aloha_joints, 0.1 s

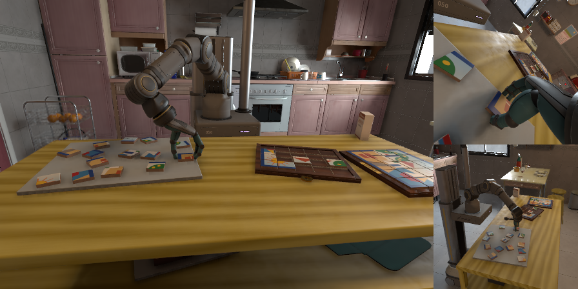R joints 23 54 -9 63 37 88 -134, 499 -140 842, 0 0 -100, -9 100 0, 42, tips 12 11 105, 18 66 105, 3 65 105. Torso joints 489. Base. Camera 1129 -132 1095, -94 12 -33, 12 99 2
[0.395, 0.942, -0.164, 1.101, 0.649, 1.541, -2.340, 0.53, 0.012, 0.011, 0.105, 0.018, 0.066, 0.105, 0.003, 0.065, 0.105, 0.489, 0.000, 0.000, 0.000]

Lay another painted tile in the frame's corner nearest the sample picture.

[0.397, 0.946, -0.162, 1.097, 0.651, 1.544, -2.341, 0.34, 0.013, 0.013, 0.105, 0.018, 0.063, 0.105, 0.003, 0.063, 0.105, 0.489, 0.000, 0.000, 0.000]
